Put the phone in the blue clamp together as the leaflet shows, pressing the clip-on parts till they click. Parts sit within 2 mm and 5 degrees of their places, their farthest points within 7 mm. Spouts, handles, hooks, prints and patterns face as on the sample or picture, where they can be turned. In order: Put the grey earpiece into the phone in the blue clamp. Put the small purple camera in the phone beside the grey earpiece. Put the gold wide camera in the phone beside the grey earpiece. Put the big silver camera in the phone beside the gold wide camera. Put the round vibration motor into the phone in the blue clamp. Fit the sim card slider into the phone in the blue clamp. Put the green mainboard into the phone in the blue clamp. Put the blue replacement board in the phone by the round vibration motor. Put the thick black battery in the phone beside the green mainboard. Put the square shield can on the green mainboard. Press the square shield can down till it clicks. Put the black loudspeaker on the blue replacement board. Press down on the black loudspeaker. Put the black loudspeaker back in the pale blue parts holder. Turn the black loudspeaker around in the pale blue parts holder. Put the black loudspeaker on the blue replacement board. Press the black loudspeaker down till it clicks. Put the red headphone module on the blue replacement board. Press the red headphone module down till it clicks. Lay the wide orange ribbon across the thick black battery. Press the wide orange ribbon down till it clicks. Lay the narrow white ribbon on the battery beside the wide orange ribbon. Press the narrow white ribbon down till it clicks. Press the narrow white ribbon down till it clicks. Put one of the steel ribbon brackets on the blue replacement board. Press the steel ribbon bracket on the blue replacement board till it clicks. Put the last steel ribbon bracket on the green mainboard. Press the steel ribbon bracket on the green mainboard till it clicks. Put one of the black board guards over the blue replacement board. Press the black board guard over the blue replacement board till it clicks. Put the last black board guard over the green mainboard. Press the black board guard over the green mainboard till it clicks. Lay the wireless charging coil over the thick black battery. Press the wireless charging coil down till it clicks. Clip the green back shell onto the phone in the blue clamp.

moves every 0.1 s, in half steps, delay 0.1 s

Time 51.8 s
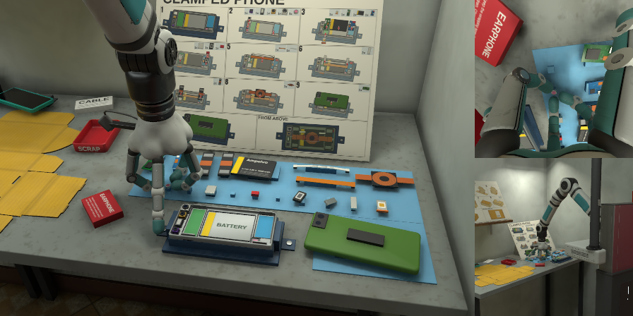C535 R464618401500600500595500532016t500484633i613464629m510513633r491513633l387463629e449477338

Rt500504500m498497500r502497500
Rt500505500m497496500r503496500
Rt500505500m497496500r503496500
Rt500505500m497496500r503495500
Rt500505500m497496500r504495500
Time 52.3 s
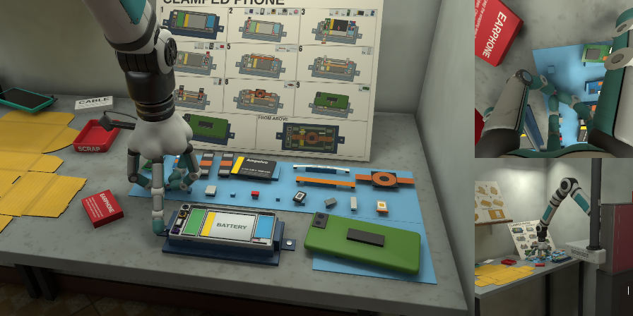C535 R464618401500600500595500532007t500489633i613464629m507510633r493509633l387463629e449477338

Rt500505500m496495500r504495500
Rt500501498i499500501m498498497r502499497
Rt500502497i495501504r502498496l503501503
Ri494502505l504501504
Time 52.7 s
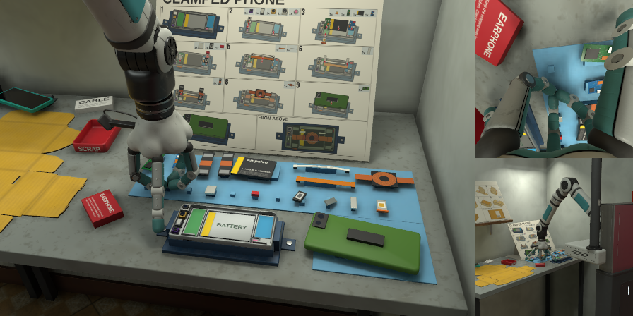C535 R464617401500600500595500532003t500491634i613464629m507508635r494507635l387463629e448476337

Ri494502505m498499498l505501504
Ri495502504l504501503
Ri495501504l503501502
Ri496501503l504502503
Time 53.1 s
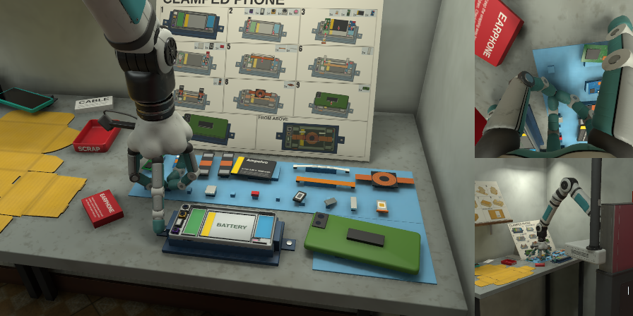C535 R464618401500600500595500532004t500491633i606466635m507508633r493507633l393465634e449476337

R501496498i497501502l505502504
R501492498
R501480498
R502464496
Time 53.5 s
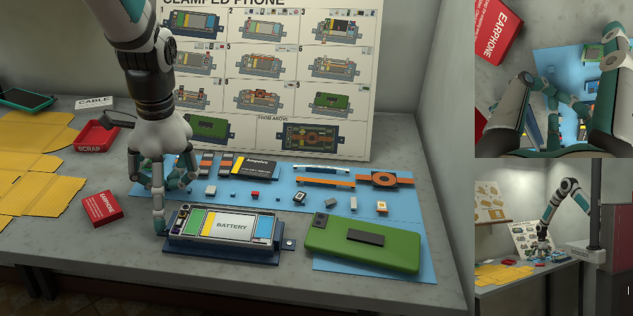C535 R464617401500600500595500532004t500491633i602467638m507508633r493507633l397467638e448475337

R507458490
R518464480
R533478463
R551490446
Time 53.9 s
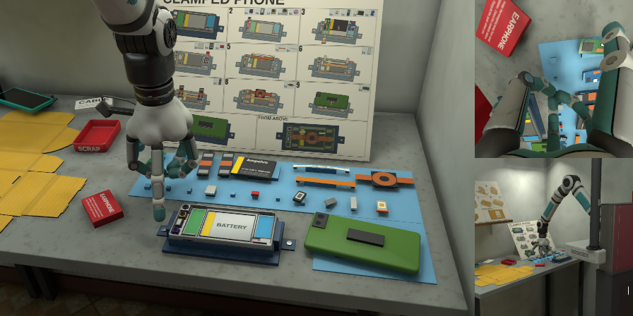C535 R465610399500600500595500532004t500491633i602467638m507508633r493507633l398467638e448472333

R565496433
R569500426
R570498424
R571498422
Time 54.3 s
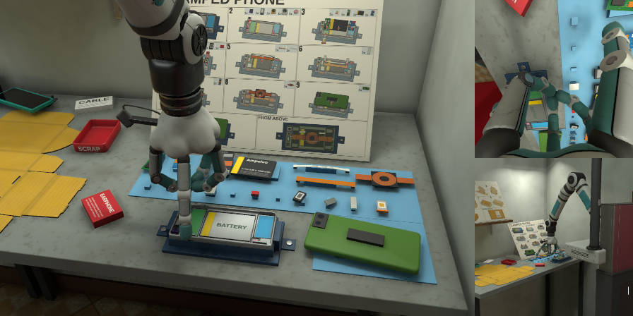C535 R478609386499600500595500532004t500491633i602467638m507508633r493507633l398467638e454467326

R572498425
R568500427
R560498434
R549498447
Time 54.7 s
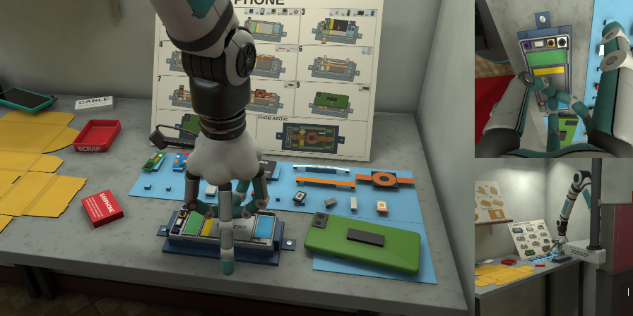C535 R493609370499600501595501532004t500491633i602467638m507508633r493507633l398467638e461465318

R533502463
R518510480
R506514492
R502512496
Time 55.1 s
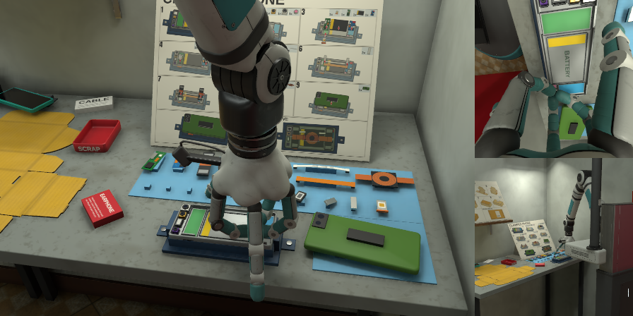C535 R501610362499600500595500532004t500491633i602467638m507508633r493507633l398467638e465464315

R499506497
R499502497
hold
hold
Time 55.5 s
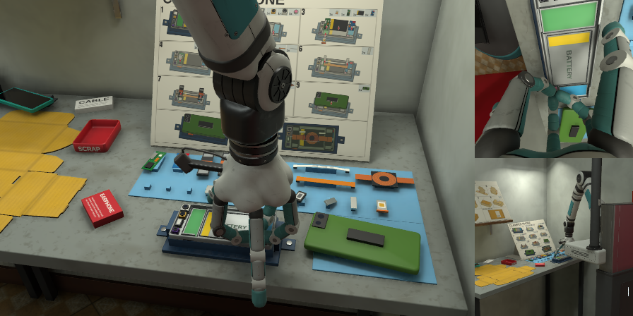C535 R501612362500600500595500532004t500491632i602467638m507508633r494507633l398467638e465465316

hold
hold
hold
Rt500499500i503499498m499500499r501501499l497499498
Rt500495501i507498495m500503500r499503500l493497494
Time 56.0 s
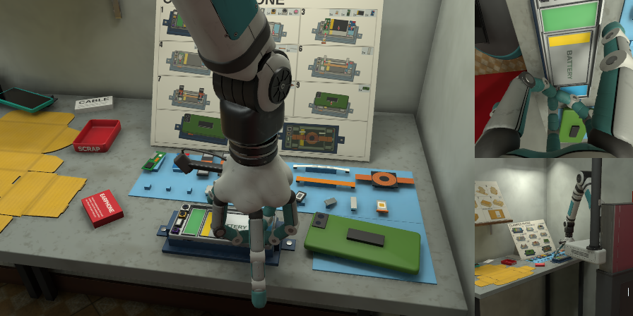C535 R501612362500600500595500532002t500492631i602467638m507507632r494506632l398467638e465465316

Rt500493501i509497493m502504500r498505500l490497492
Ri508497493l492497493
hold
hold
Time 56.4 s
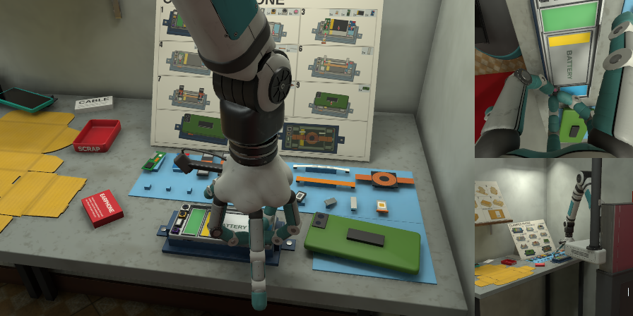C535 R501612362500600500595500532011t500486632i611464631m508511632r492510632l388464630e465465316

R504496500501500498500l498499498
R508494502502500496500l497499497
R514498508502500492500
R518502509504500488500l499500499
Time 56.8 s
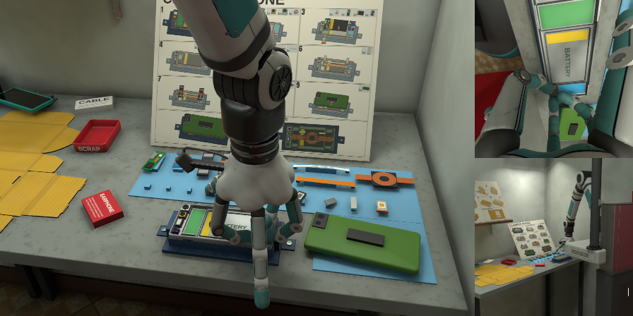C535 R502611362502600501595498532013t500485632i612463629m509511632r492511632l388463630e465465316

R513508505l499500499
R504508500502500496500
R501506498
R499502497
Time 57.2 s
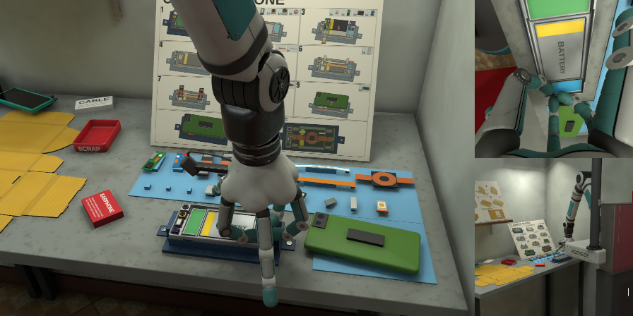C535 R504613364506600502595493532012t500486631i612463629m509511632r492511632l389464631e466466317

R500492496t500499502
R502482496
R511480501498500504500
R518482505498500508500
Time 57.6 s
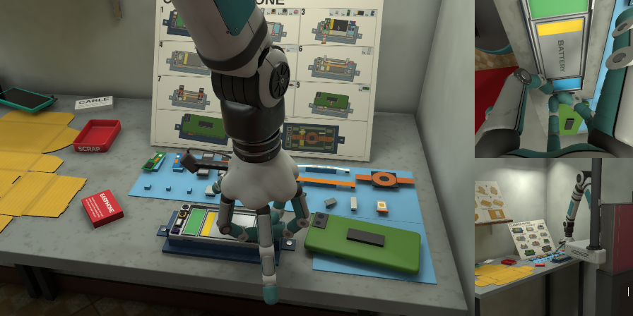C535 R505610364506600502594493532013t500485633i612463629m509511632r492511632l389464631e465465316

R522488505497500510500
R522490505498500508500
R514494503
hold
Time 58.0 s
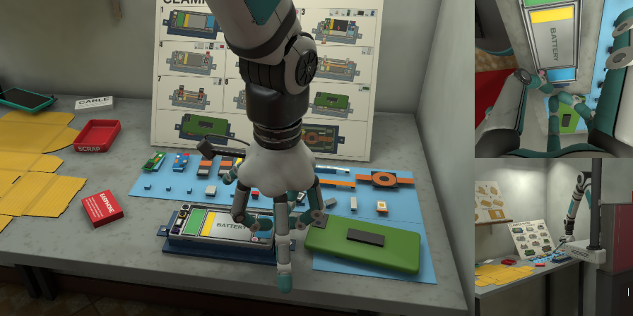C535 R509608365500600500595500532013t500485633i612463629m509511632r492511632l389464631e468466316

hold
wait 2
R518500505499510502500t500497499m502503500r498503500
R539500512499522502500
R566500521501538503500
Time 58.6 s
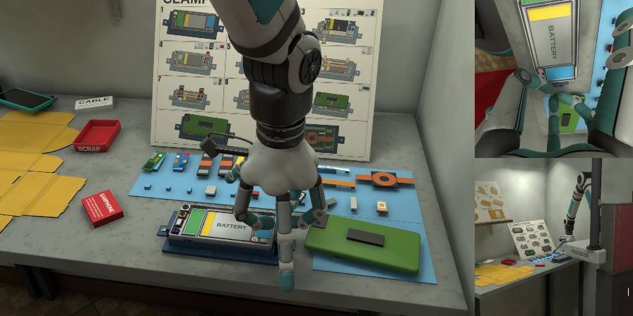C535 R512608366499600500596501527015t500484633i612463629m510512632r491512632l389464631e470468317

R584498529501550503500t500499500
R599498532501556503500
R600500533499558502500
R600500533498558504500
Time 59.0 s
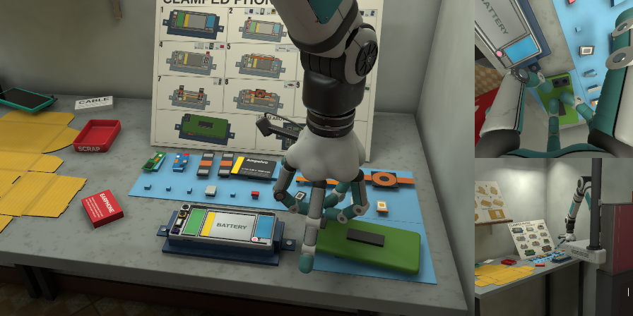C535 R528608372498600501600502496019t500483632i612463629m511514632r490514632l389464631e478475319

R596500533498556504500
R581500527499546502500
R563502522500536500500
R536510513500522500500
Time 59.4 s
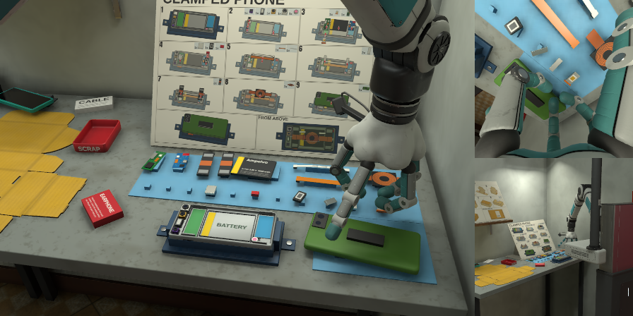C535 R548609379495600500590505457019t500482632i612463629m511514632r490514632l389464631e489488323

R516520504501510498500
R504514500
R500504500
R498498499500500500500
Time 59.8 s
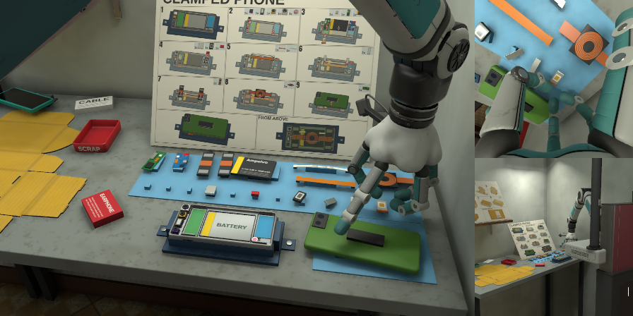C535 R553612381495600501585505447019t500482632i612463629m511514632r490514632l389464631e492493324

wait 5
R498498499
hold
hold
R494512499500502500500
R491524500500504500500
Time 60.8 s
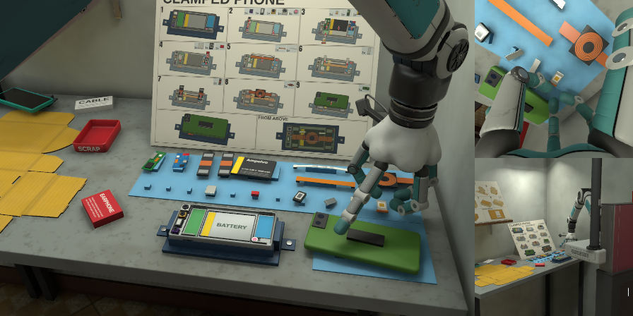C535 R553613381495600501584505447019t500482632i612463629m511514632r490514632l389464631e492494325

R493528501
R497522501
hold
R498502499
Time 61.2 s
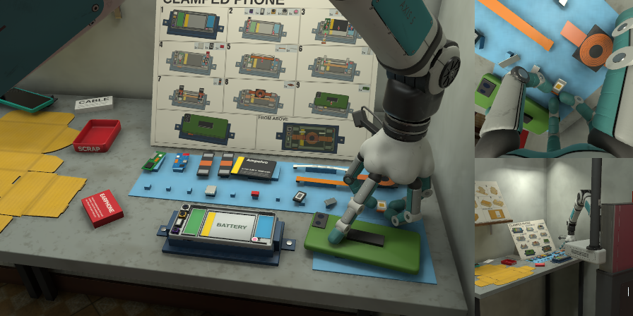C535 R552618381495600501584505446019t500482632i612463629m511514632r490514632l388464630e493496326

Rl498500498
hold
Rt500501500m499499500r501499500l499500499
Rt500505500m497497500r503496500
hold
Rt500505500m497496500r503496500
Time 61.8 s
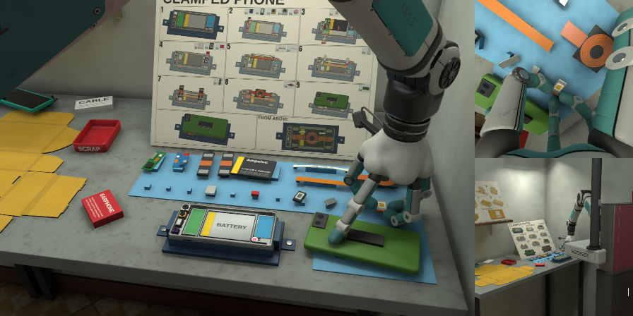C535 R552618381494600500584505446014t500485632i612463629m509513632r491512632l388464630e493497326

Rt500500499m500499500r500500499
Rt500502499i497501503m499498499r501499499l501500501
Rm499498498l503501502
Ri496502504l503501503
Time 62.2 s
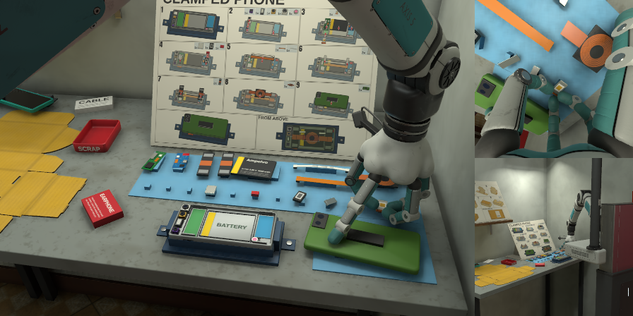C535 R552618381494600500584505446011t500486633i611464630m508512633r492510632l388464630e493497326

Ri495502505l504501503
Ri494502504l506502505
Ri497501503l505501504
Rl506502505
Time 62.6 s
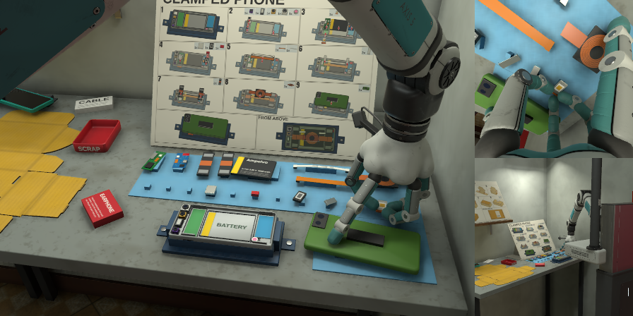C535 R552618381494600500584505446011t500487633i605466636m509512633r492510632l389464631e493497326

R500496500i498500501
R500488500i501500499
R500472500
R496456498l505502504
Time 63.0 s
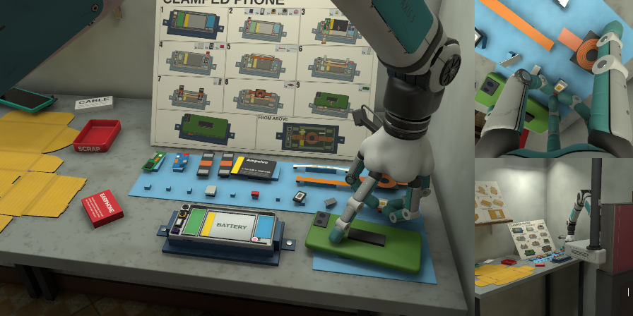C535 R552616381494600500584505446011t500487633i603467638m509512633r492510632l392465634e492496326

R486452492503500499500
R470458489
R444474482503500499500
R422488477503500499500
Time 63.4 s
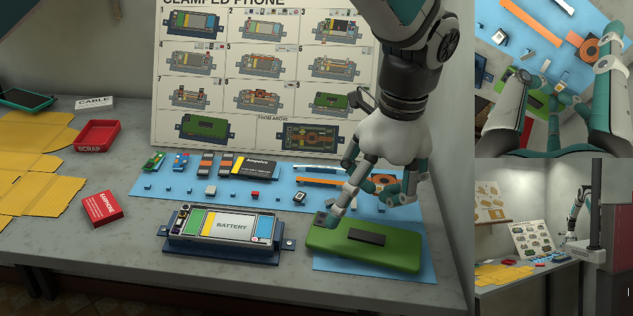C535 R548608380495600502584505446011t500487633i604467637m509512633r492510632l396467636e489488323

R407496471504500500500
R402498466504502500500
R399498464504500500500
R400498467504500500500
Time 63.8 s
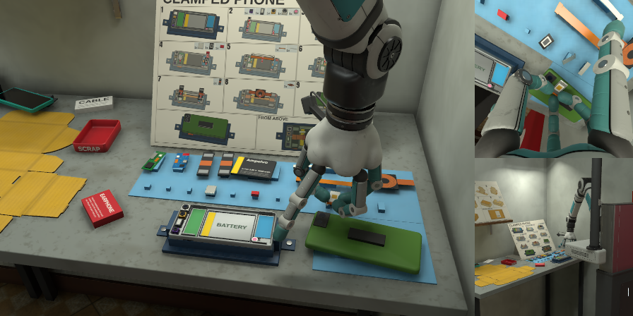C535 R525607373496600506584507446011t500487633i604467637m509512633r492510632l396467636e476473318

R400498467504500500500
R400498467504500500500
R400498467504500500500
R400500467504500500500
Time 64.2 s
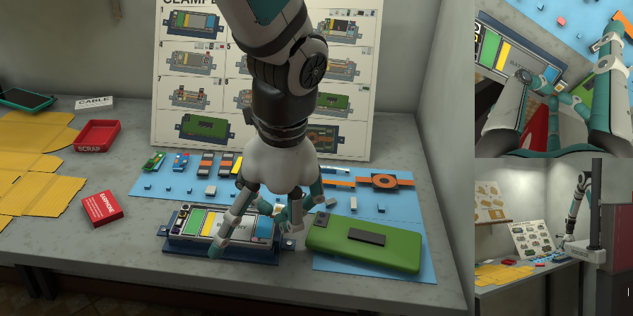C535 R506607367497600509584508446011t500487633i604467637m509512633r492510632l396467636e468466314

R401500465504500500500
R402498466
R411500471504500502500
R425506476504500500500
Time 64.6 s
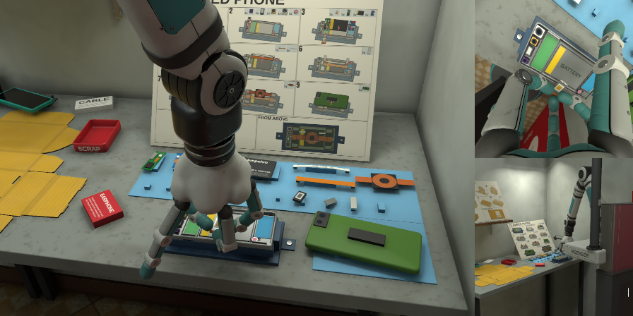C535 R482607360497599512584509446011t500487633i604467637m509512633r492510632l396467636e455458308

R449522482
R471534487
R488536493
R496526498
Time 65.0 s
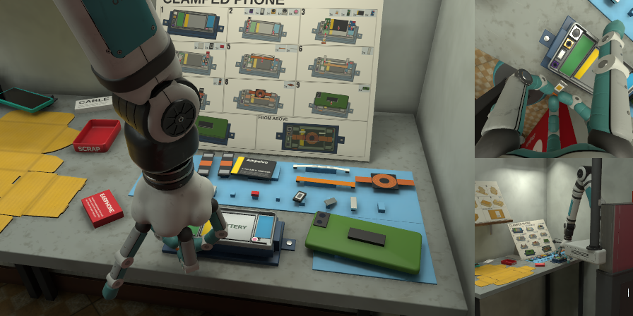C535 R475613357498599513584509446011t500487633i604467637m509512633r492510632l396467636e454458310

R501514498
hold
hold
hold
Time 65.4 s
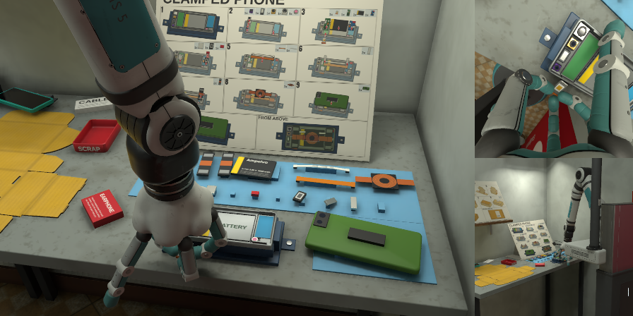C535 R474615357497599513584509446011t500487633i604466637m509512633r492510632l396467636e456460313

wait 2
R499498502500496500500
R498500504500492500500
R500500504
R502498505
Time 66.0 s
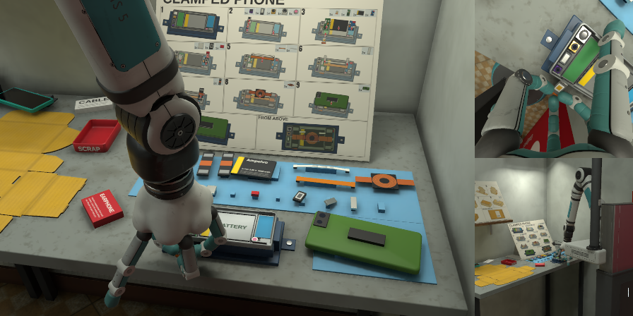C535 R474616358497599513585509449011t500487633i604467637m509512633r492510632l396467636e456460314

R502496505
R502496505
R503496506502502501500
R503496506502504501500
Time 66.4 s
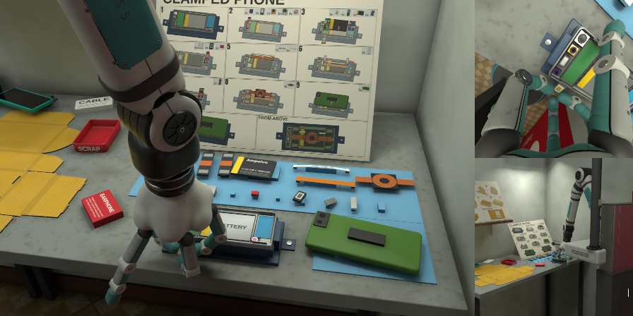C535 R474615359497599513585509449012t500487633i604467637m508513633r491511633l396467636e456461314

R503496506m500498499r504499498
hold
hold
hold
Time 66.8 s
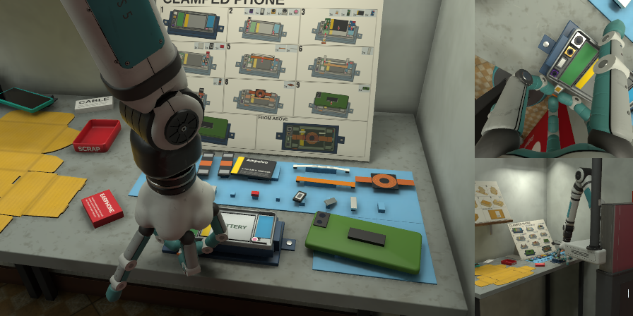C535 R475615360496599513585510448013t500488633i604467637m508513633r490512634l396467636e456461314

hold
R501498498
R501498494
R500498491r504498497
R498498490r504498497
Rr503498498
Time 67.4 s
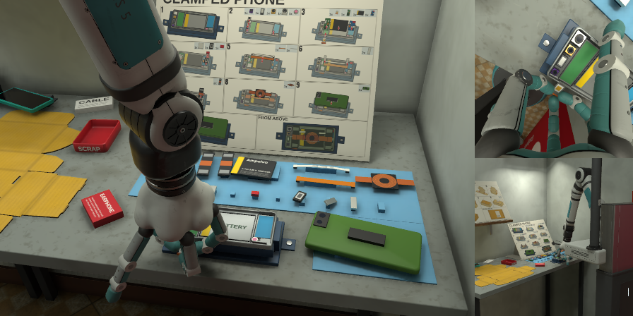C535 R475615359497599513585510448012t500487633i604467637m510512633r492511632l396467636e456460314

hold
hold
hold
hold
R501496498m496499499
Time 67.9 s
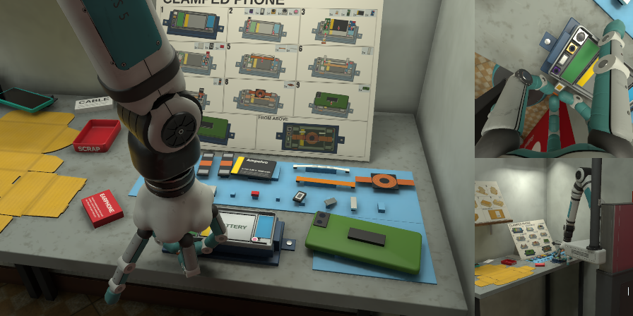C535 R474615359497599513585510448011t500487633i604467637m510511633r493510632l396467636e456460313

hold
R501496498
hold
hold
